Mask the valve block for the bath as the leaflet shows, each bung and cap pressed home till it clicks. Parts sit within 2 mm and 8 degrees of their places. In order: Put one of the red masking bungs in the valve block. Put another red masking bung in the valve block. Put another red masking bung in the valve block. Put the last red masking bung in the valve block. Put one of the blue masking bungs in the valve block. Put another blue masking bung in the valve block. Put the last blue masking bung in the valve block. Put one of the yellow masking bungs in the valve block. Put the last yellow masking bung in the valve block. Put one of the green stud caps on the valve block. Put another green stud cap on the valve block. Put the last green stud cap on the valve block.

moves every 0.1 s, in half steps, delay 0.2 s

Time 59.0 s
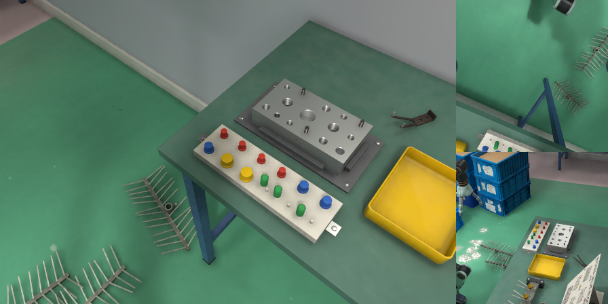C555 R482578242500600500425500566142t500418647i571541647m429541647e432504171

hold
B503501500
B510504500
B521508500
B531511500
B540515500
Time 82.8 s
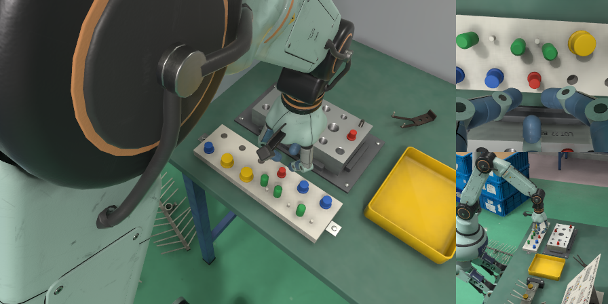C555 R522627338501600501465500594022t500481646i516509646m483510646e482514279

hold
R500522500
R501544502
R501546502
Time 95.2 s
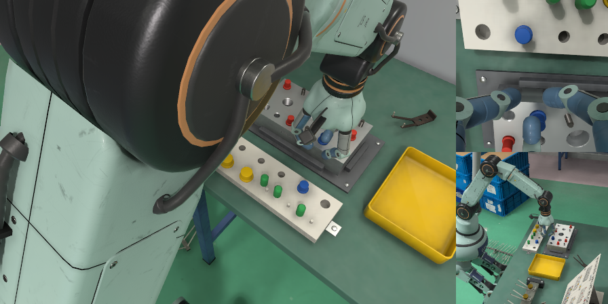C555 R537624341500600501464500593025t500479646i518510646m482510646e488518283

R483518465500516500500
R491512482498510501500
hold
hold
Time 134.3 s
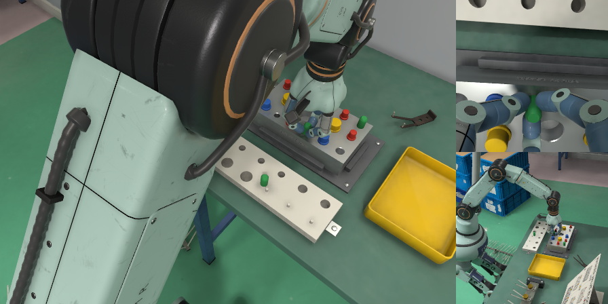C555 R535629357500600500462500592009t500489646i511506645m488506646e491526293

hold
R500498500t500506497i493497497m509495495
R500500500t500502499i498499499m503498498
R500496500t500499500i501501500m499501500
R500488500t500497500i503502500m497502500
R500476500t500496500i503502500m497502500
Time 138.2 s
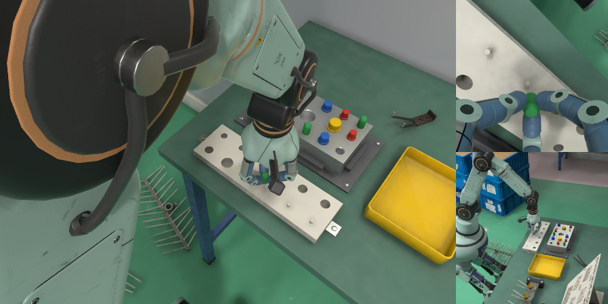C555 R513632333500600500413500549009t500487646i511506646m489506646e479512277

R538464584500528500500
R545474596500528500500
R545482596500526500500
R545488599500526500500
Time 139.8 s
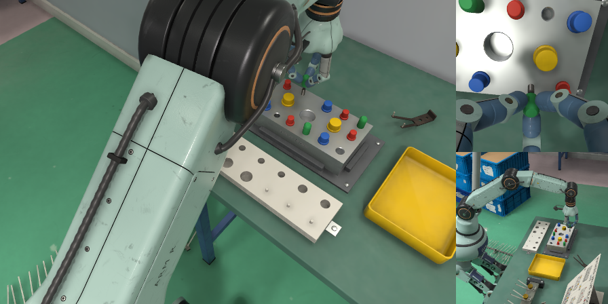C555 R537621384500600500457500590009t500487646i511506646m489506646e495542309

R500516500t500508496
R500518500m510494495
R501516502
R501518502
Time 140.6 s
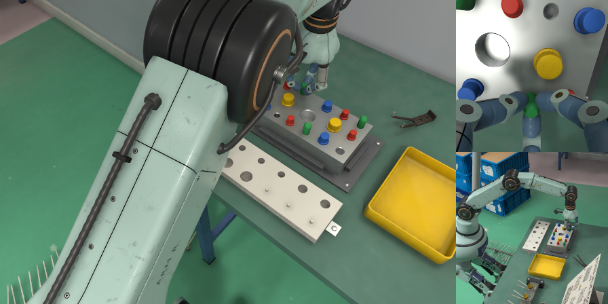C555 R537627384500600500457500590009t500487646i511506646m489506647e495544310

hold
R500504500
R500494500
R500494500
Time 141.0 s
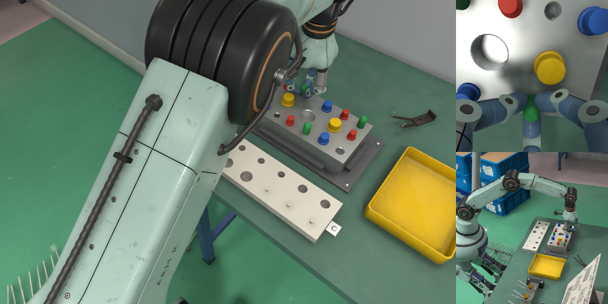C555 R537629384500600501457499590009t500487645i510506645m489506646e495545311

Rm511493494
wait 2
R500500500t500504498i495498498m506496497
Rt500501500i499500500m500500501
R500496500t500498500i502501500m498501500
R501490502t500496500i503502500m497502500
R500478500
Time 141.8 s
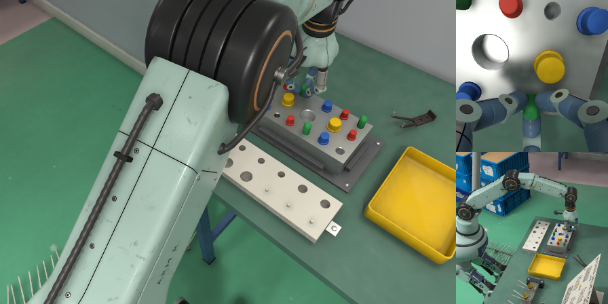C555 R537628384500600500457500590011t500486646i511506646m488507647e495544310

R499466498t500501500i500500499m500500499
R498450494500502500500t500489500i510506500m489506499
R495436486500504500500t500493500i506504500m494504499
R486428465500506500500t500482500i516509501m485509500
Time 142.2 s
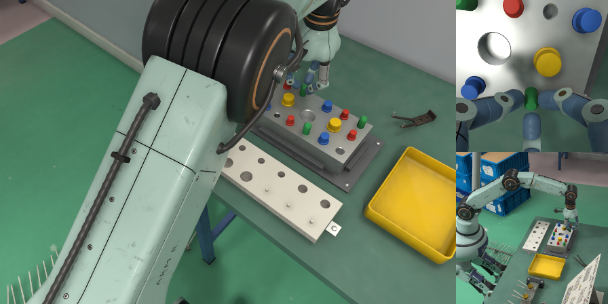C555 R537624384500600500457500590017t500483646i513508646m486508647e495543310

R478428441498506501500t500476501i522513501m479512501
R471440422498506501500t500466500i530517500m471517500
R468456411500506500500t500463500i534519500m467519500
R465472408498506501500t500466500i532519500m467519499
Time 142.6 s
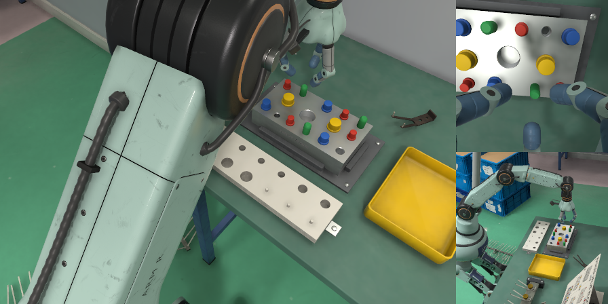C555 R534609377500600501461500592050t500465647i528516647m472516647e491533302

R466484413498506501500t500477500i524514499m476514499
R473494425497504500500t500489500
R479498443497504500500t500495499
R489500468498504501500
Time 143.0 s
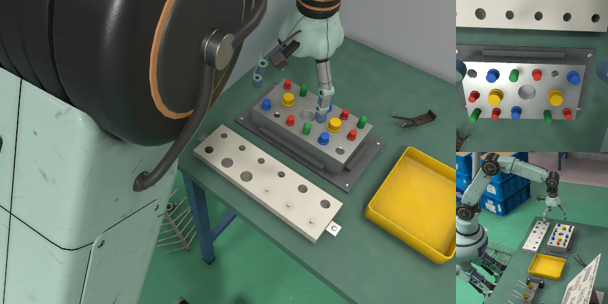C555 R527602357500600501465499594138t500423647i566538647m433538647e483517285

hold
R500502500
hold
hold
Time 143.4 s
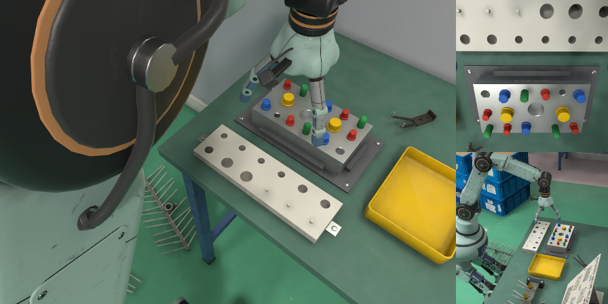C555 R524602349500600501467499594142t500418646i571541646m429541647e480513279

hold
hold
hold
hold
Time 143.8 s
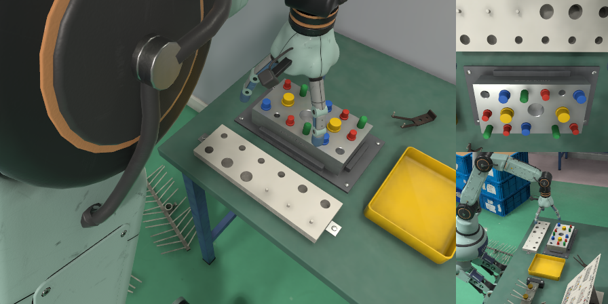C555 R524602349500600500467500594142t500417646i571541646m429541647e480514279

hold
hold
hold
hold
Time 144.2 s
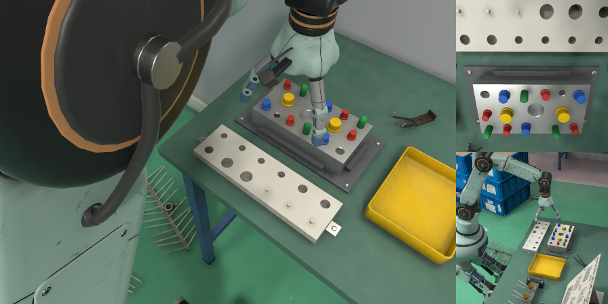C555 R524602349500600500467500594142t500417646i571541646m429541647e480514279

done
